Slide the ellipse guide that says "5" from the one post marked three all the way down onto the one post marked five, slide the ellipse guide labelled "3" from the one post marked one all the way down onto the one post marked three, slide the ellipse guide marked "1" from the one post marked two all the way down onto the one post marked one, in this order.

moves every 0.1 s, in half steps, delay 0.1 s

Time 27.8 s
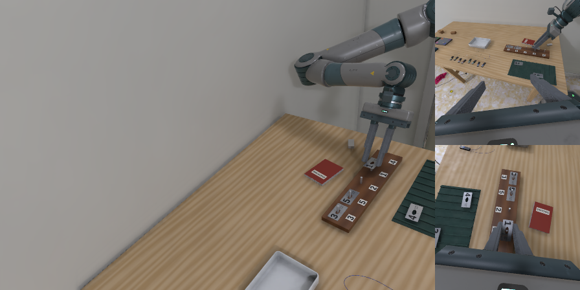C534 R589673444466587465428500570030e566629538 L653628360430566528534496594128e767634356

R504528501
R502530501
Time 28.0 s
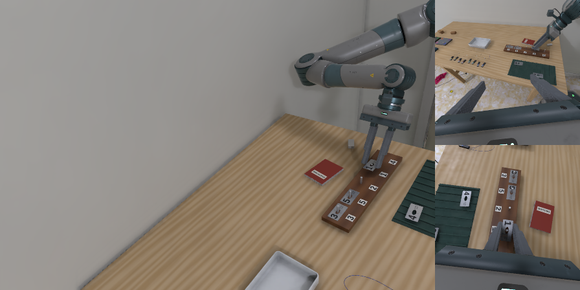C534 R589675444466587465428500570030e567630538 L653628360430566528534496594128e767634356

R502526501
R502520501
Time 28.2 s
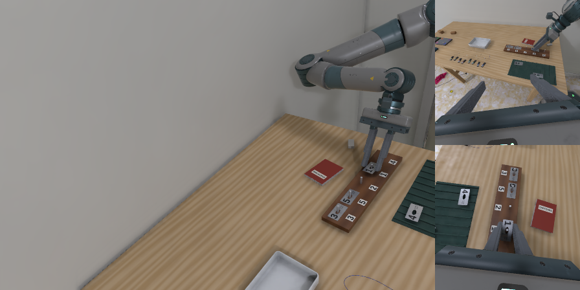C534 R589678444466587465428500570030e567631539 L653628360430566528534496594128e767634356

hold
hold
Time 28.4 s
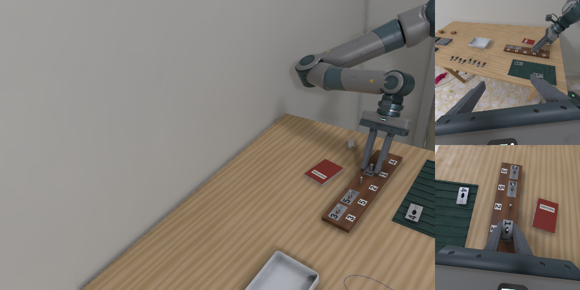C534 R589679444466587465428500570030e567631539 L653628360430566528534496594128e767634356

hold
R502500501500500500510
hold
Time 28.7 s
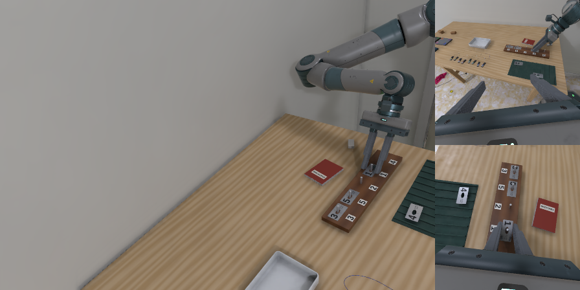C534 R589679444466587465428500570030e567631539 L654628360430566528534496594128e767634356

hold
hold
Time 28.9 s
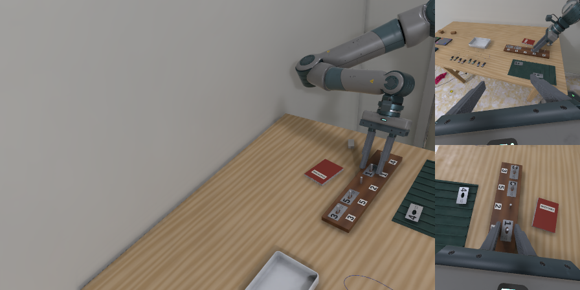C534 R589679444466587465428500570039e567631539 L654628360430566528534496594128e767634356

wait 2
R500486500
R500468500
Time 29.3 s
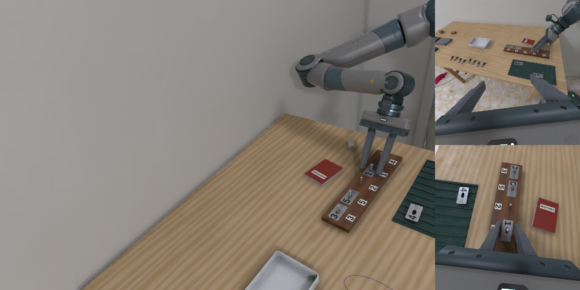C534 R589679444466587465428500570040e567631539 L653628360430566528534496594128e767634356

R497440497
R496424494
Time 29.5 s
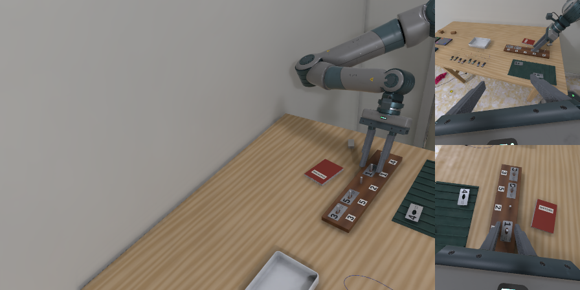C534 R589675444466587465428500570040e566629538 L653628360430566528534496594128e767634356

R490408488
R487402484
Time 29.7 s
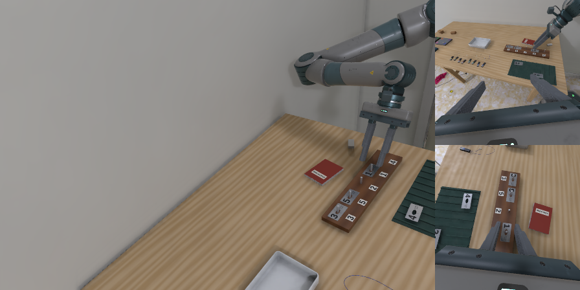C534 R588667443466587465428500570040e565626536 L653628360430566528534496594128e767634356

R484402481
R484410481
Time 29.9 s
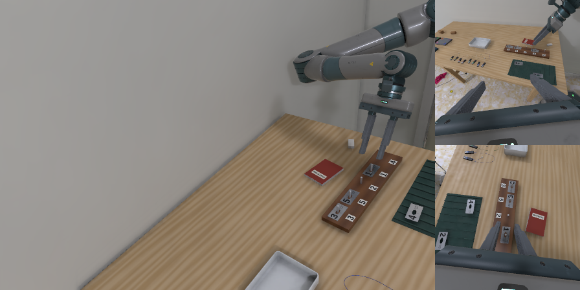C534 R586659442466587465428500570040e564623533 L653628360430566528534496594128e767634356

R485428483
R489448489e493474478
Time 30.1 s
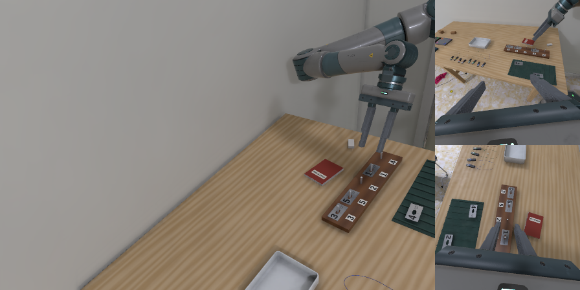C534 R585652440466587465428500570040e563620530 L653628360430566528534496594128e767634356

R496470494e494480487
hold
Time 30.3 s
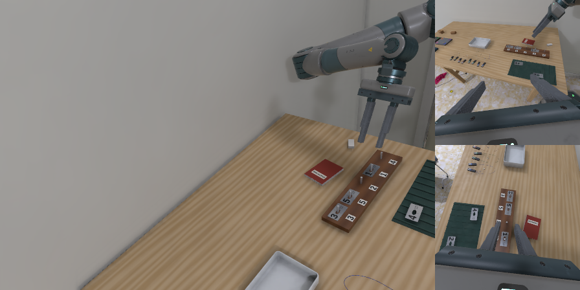C534 R584649439466587465428500570040e562618529 L653628360430566528534496594128e767634356

R500496500
hold
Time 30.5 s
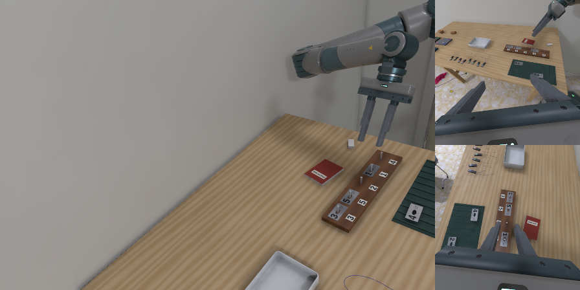C534 R584648439466587465428500570040e562617529 L653628360430566528534496594128e767634356

hold
hold
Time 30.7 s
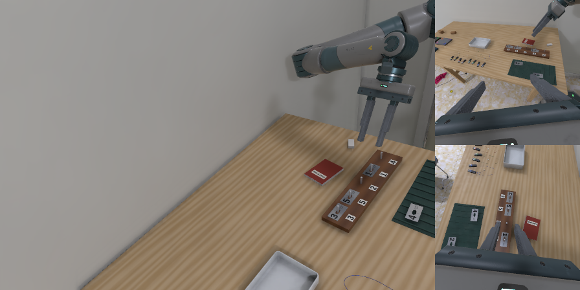C534 R584648439466587465428500570040e562617529 L653628360430566528534496594128e767634356

hold
hold
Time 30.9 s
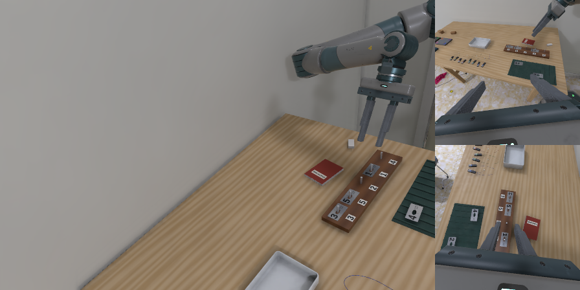C534 R584648439466587465428500570040e562617529 L653628360430566528534496594128e767634356

hold
hold
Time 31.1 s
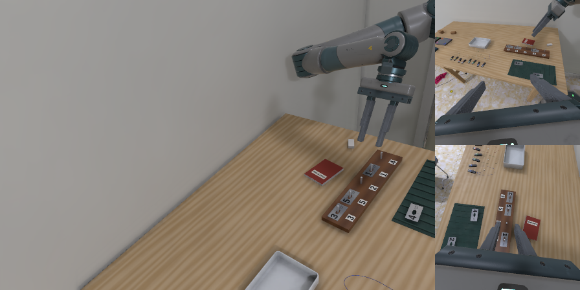C534 R584648439466587465428500570040e562617529 L653628360430566528534496594128e767634356

hold
hold
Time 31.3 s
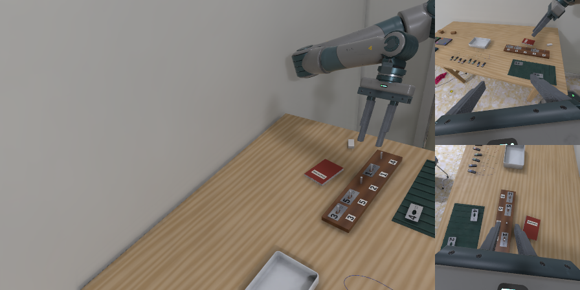C534 R584648439466587465428500570040e562617529 L653628360430566528534496594128e767634356

done
